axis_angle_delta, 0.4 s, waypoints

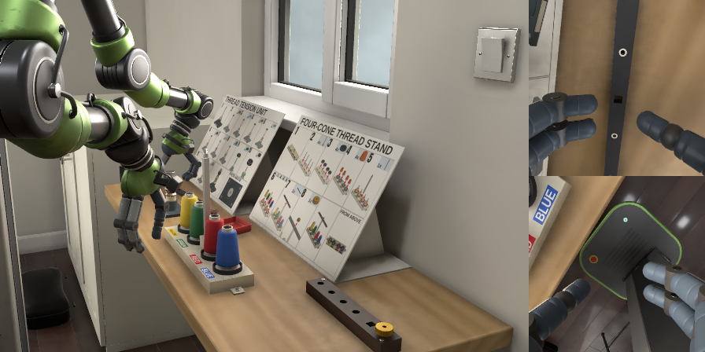R 170 -87 118, 0 0 -100, -71 -70 0, 48, tips 0 -33 145, 12 32 146, -12 32 146. L 362 540 36, 2 1 -100, -97 -24 -2, 32, tips 0 25 130, 12 -24 131, -12 -24 131. Base. Camera 28 -1095 513, 33 90 -27, 94 -34 1

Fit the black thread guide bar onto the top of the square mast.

right position: 0.0 0.0 0.0; gripper: 4.8; thumb: 0.0 0.0 0.0; index: 0.0 0.0 0.0; middle: 0.0 0.0 0.0
left position: 0.0 0.0 -3.6; gripper: 2.3; thumb: 0.0 -0.5 0.0; index: 0.0 0.5 0.0; middle: 0.0 0.5 0.0
base: 0.0 0.0 0.0
